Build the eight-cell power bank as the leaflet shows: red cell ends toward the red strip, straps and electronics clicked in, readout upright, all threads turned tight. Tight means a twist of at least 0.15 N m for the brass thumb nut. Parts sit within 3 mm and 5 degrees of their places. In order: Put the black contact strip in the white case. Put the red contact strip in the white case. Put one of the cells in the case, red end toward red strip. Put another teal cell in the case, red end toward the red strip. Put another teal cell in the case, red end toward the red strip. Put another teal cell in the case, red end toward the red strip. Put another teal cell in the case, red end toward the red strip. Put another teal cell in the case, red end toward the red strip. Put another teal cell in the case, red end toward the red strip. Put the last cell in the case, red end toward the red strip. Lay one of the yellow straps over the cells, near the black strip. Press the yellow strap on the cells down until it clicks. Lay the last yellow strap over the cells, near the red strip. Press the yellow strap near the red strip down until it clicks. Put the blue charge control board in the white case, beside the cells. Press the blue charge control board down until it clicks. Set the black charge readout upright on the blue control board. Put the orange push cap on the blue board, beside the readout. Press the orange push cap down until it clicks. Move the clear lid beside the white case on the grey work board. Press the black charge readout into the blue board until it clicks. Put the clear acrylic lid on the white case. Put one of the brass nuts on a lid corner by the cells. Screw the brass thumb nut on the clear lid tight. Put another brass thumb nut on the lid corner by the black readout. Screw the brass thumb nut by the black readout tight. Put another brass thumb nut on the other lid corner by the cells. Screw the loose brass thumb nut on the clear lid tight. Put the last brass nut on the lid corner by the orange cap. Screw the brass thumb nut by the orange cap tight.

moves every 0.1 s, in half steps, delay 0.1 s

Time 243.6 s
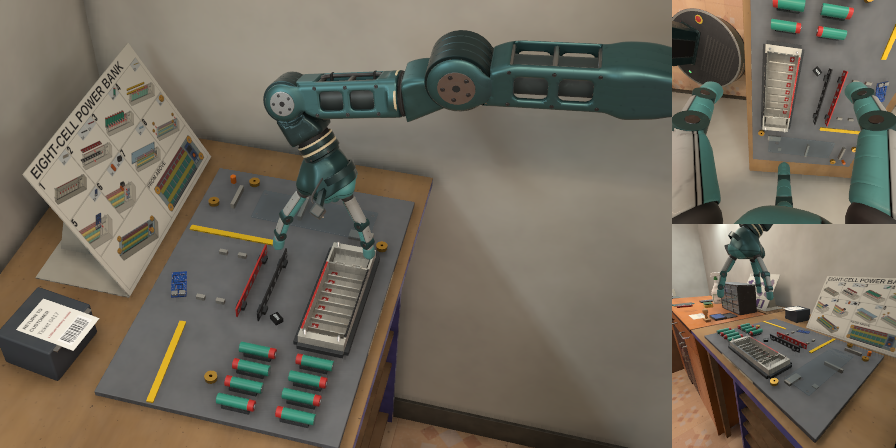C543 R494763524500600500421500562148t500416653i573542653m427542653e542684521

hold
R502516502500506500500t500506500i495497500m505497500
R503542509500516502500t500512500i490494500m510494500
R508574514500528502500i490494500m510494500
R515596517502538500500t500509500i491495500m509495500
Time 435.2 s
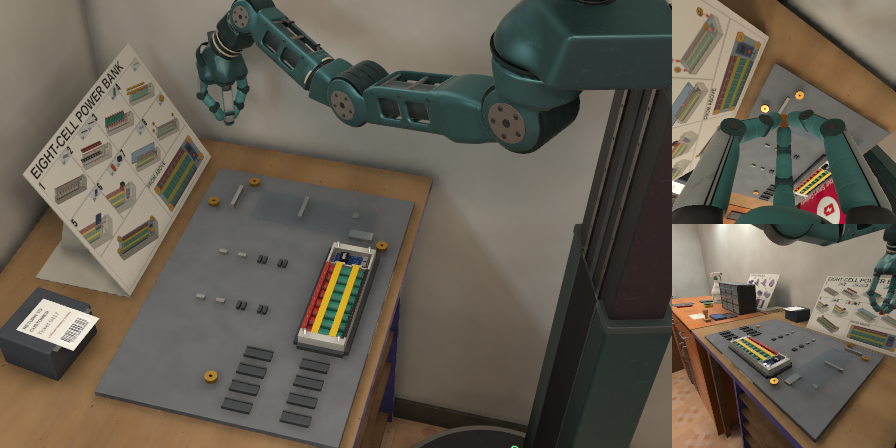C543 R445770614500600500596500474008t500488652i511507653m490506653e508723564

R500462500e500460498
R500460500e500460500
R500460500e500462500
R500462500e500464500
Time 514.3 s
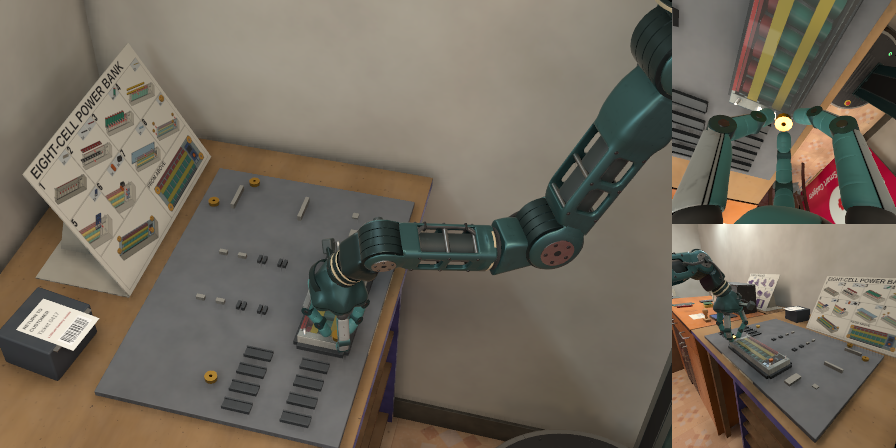C543 R499803502501600500596499474027t500478652i519511652m481511653e580749507

hold
hold
hold
R500500500500504500500t500504500i496498500m504497500
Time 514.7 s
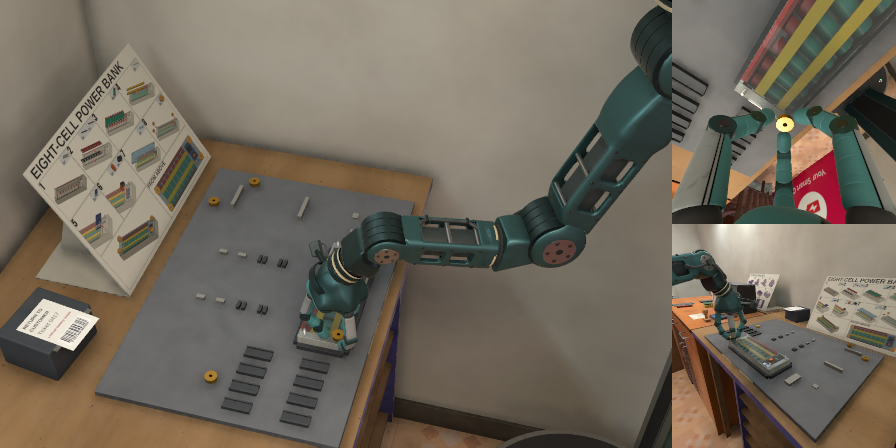C543 R498803502500600500599500488027t500478652i519511652m481511653e581750508

R502500500500506500500t500505500i491495500m505497500
R500500500500512500500t500505500i496498500
R500500500500526500500t500505500i499500500m505497500
R500500500500560500500t500502499i496498498m503498498
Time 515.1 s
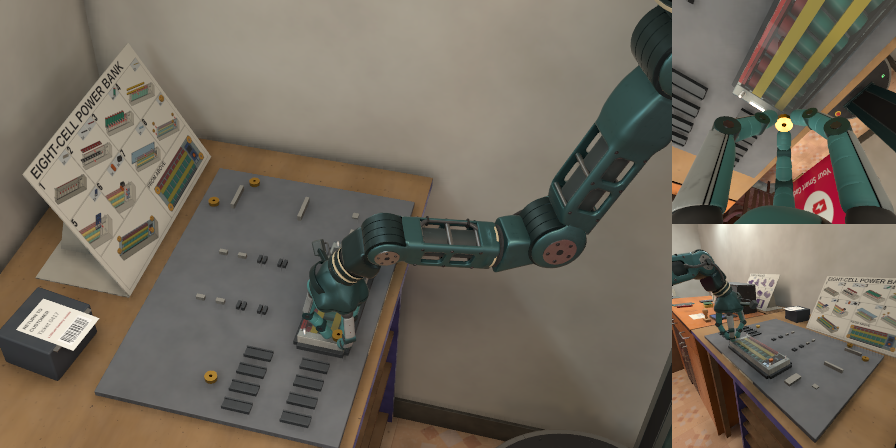C543 R499803503500600500598500481019t500483653i516509653m484509653e581750508

R500502498500594498500t500505497i490495495m508495495
R500502500500616498500t500506496i489494495m510495494
R498500500500622500500t500508496i489494495m510494495
R498500500502622500500t500509496i489494494m511494494
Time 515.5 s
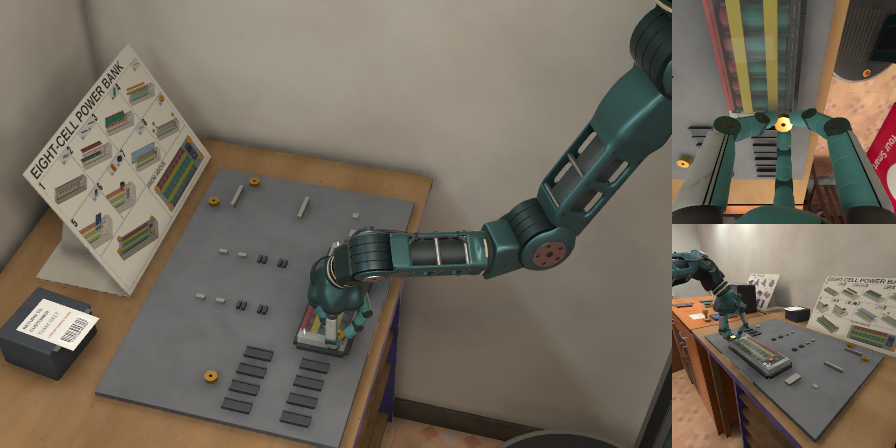C543 R499803502501600499564499423016t500483652i514508652m486508652e576747504

R498498500502624500500t500510496i488493494m512493494
R500498500500624500500t500511495i486492493m513492493
R500500500500622500500
R498498500500622500500i487492493
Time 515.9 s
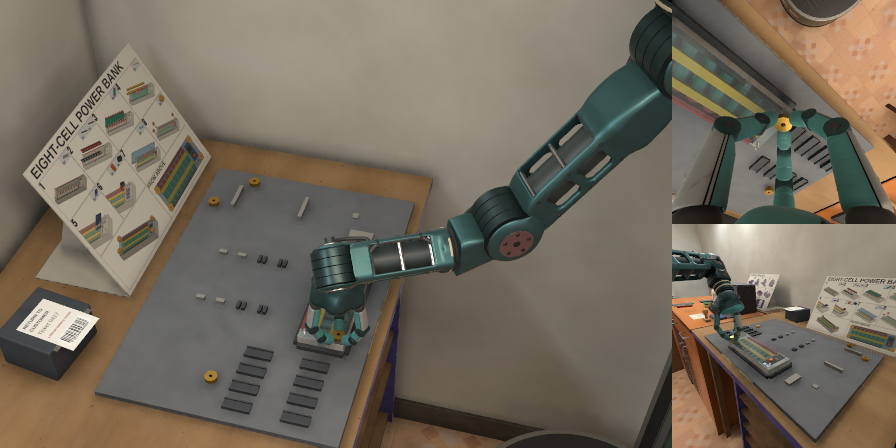C543 R499803502500600499481499402016t500483652i514508652m486508652e561738500

R500498500500624498500
R500498500500624498500
R500498500500622500500
R500498500500624500500e448430534
